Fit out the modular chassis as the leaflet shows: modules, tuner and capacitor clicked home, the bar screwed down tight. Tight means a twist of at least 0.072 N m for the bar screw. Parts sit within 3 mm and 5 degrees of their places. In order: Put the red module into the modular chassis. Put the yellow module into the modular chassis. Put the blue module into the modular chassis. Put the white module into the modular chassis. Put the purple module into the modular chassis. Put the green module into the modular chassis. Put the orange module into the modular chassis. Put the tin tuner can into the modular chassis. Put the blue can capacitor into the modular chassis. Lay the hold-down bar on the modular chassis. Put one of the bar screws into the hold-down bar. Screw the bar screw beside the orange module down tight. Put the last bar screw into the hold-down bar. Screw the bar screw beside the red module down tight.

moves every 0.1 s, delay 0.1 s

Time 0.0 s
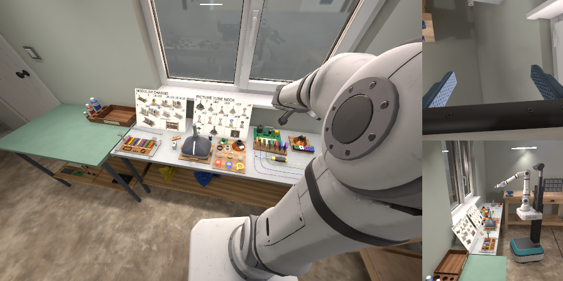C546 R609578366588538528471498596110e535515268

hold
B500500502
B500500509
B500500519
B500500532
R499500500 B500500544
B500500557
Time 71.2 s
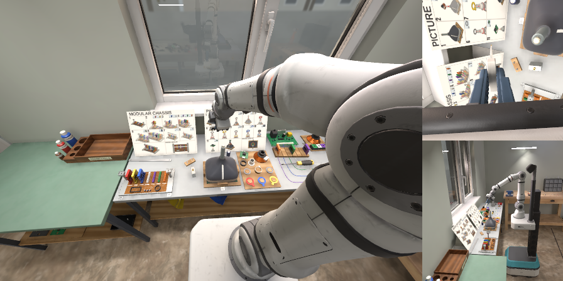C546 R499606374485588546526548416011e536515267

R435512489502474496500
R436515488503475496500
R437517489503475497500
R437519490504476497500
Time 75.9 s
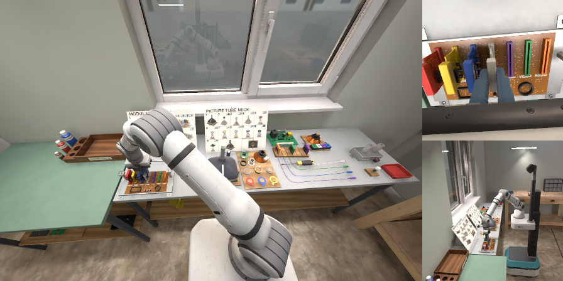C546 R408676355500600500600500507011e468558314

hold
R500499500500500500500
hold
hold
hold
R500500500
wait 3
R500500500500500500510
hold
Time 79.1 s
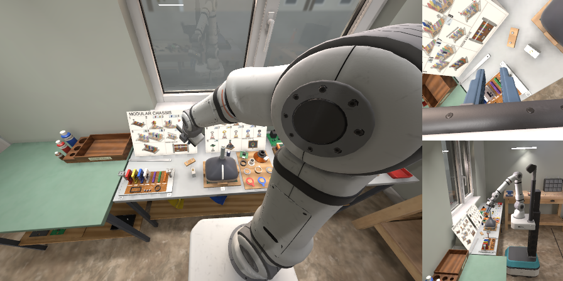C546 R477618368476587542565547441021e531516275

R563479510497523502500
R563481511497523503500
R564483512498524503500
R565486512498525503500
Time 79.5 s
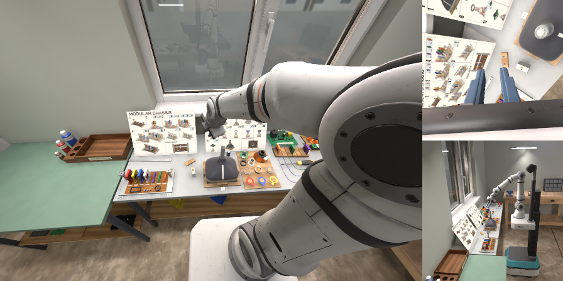C546 R503610372486588546540547422021e536515266

R565489512499525502500
R565491513499525503500
R566493513500525503500
R566496514500525503500
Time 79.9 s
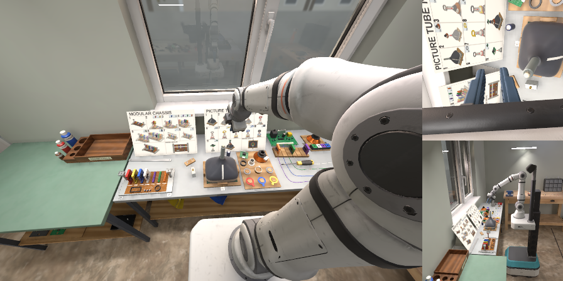C546 R529606377497588548508548413021e536515264

R566500514500525503500
R566503514501525504500
R566505514502524504500
R566507514502524504500
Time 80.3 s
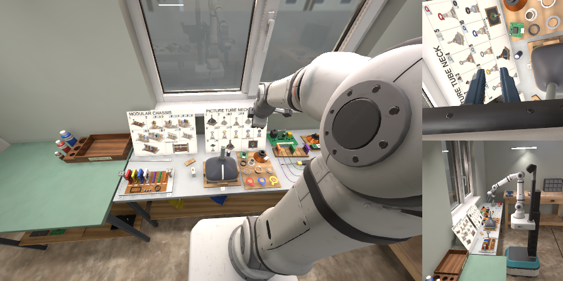C546 R556607382508587548476549416021e536515271

R565510515503524504500
R565514516503524504500
R564516515504523504500
R563518516504522505500
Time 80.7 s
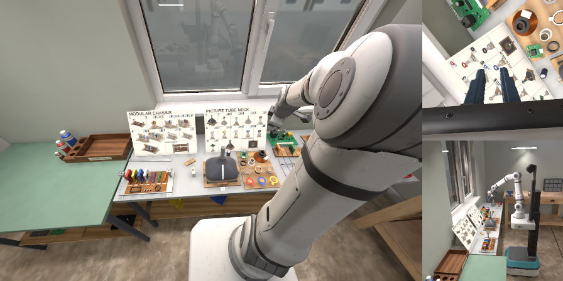C546 R582612387518586548447550431021e541517283

R562520515504522505500
R561523516505521505500
R560525516505520504500
R559527515505519504500
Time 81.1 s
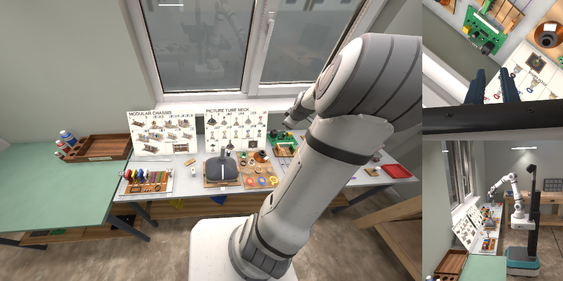C546 R606621393526584547426549454021e552521297

R558529515504519505500
R557532514499519508500
R555535514494518510500
R553537513488517513500
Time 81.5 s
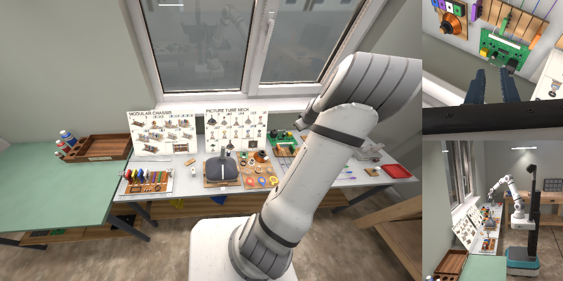C546 R629633399528588539412540475021e567531312

R550538511484516515500
R548539509482516516500
R545541509483515515500
R540543508486513512500
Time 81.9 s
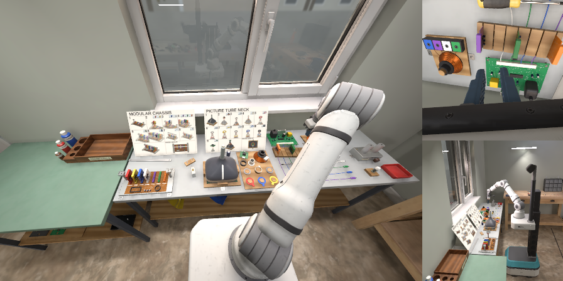C546 R649649403513598512402515489021e586555329

R535546507489512509500
R523541505494508505500
R511534503498504501500
R503517501500502499500
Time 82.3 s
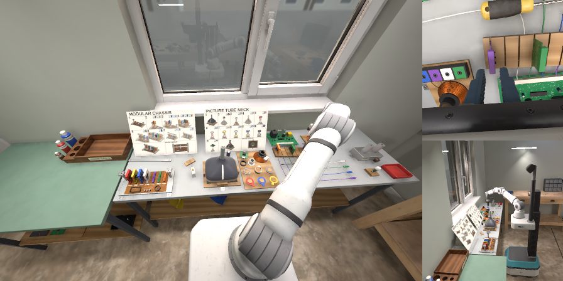C546 R658666405505600500400505500021e597579338

R500506500
hold
hold
hold
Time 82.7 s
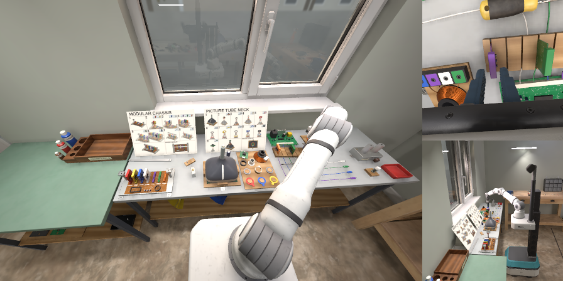C546 R659668405506600500400506501021e597580338

hold
R501510502500499500500
R501520503
R501525503500499500500
R501520502
